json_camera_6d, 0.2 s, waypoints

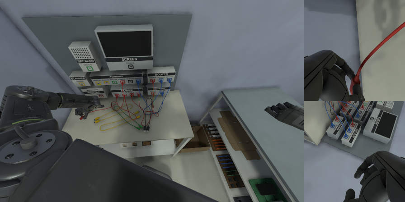R 494 34 402, 39 -39 83, -90 -34 27, 13, tips 15 22 90, 15 57 91, 6 36 62, -8 34 55, -18 33 50. L -496 121 721, -36 89 28, 83 44 -35, 3, tips 15 -28 90, 15 -48 92, 6 -38 52, -9 -37 46, -19 -35 42. Base. Head 21 52. Camera 1593, 0 -61 -79
{"right": {"position": [0.494, 0.034, 0.402], "rotation": [-0.179, 0.857, 0.483, -0.902, -0.339, 0.267], "gripper": 0.013, "thumb": [0.015, 0.022, 0.090], "index": [0.015, 0.057, 0.091], "middle": [0.006, 0.036, 0.062], "ring": [-0.008, 0.034, 0.055], "little": [-0.018, 0.033, 0.050]}, "left": {"position": [-0.496, 0.121, 0.721], "rotation": [0.434, -0.108, 0.894, 0.827, 0.441, -0.348], "gripper": 0.003, "thumb": [0.015, -0.028, 0.090], "index": [0.015, -0.048, 0.092], "middle": [0.006, -0.038, 0.052], "ring": [-0.009, -0.037, 0.046], "little": [-0.019, -0.035, 0.042]}, "base": [0.000, 0.000, 0.000], "head": [0.358, 0.908]}

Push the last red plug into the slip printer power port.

{"right": {"position": [0.495, 0.034, 0.402], "rotation": [-0.180, 0.857, 0.483, -0.902, -0.339, 0.267], "gripper": 0.013, "thumb": [0.015, 0.021, 0.090], "index": [0.015, 0.058, 0.091], "middle": [0.006, 0.036, 0.062], "ring": [-0.008, 0.034, 0.055], "little": [-0.018, 0.033, 0.049]}, "left": {"position": [-0.491, 0.105, 0.720], "rotation": [0.434, -0.108, 0.894, 0.827, 0.441, -0.348], "gripper": 0.000, "thumb": [0.016, -0.040, 0.084], "index": [0.018, -0.036, 0.084], "middle": [0.006, -0.038, 0.052], "ring": [-0.009, -0.037, 0.046], "little": [-0.018, -0.035, 0.043]}, "base": [0.000, 0.000, 0.000], "head": [0.357, 0.908]}
